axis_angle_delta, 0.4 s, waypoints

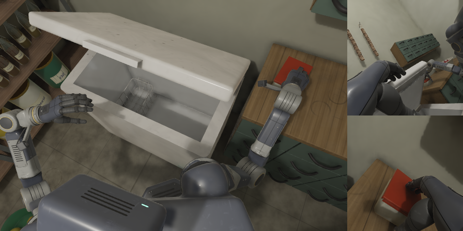R 366 -703 951, 22 -28 -93, 57 -74 36, 96, tips 15 -12 123, 21 107 124, 4 109 125, -13 107 122, -28 104 102. L 422 88 1123, -14 -80 -59, 5 59 -81, 86, tips 15 4 125, 21 -97 125, 4 -98 125, -12 -98 122, -28 -98 106. Camera 37 -165 1774, 40 -4 -92, -30 -95 -9

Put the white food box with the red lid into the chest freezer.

right position: -6.1 2.7 -0.2; rotation: 0.89 0.46 -0.05 0.7; thumb: 0.0 0.0 0.0; index: 0.0 -0.1 0.0; middle: 0.0 -0.5 0.1; ring: 0.0 0.0 0.0
left position: 0.0 0.0 0.0; gripper: 8.6; thumb: 0.0 0.0 0.0; index: 0.0 0.0 0.0; middle: 0.0 0.0 0.0; ring: 0.0 0.0 0.0; little: 0.0 0.0 0.0
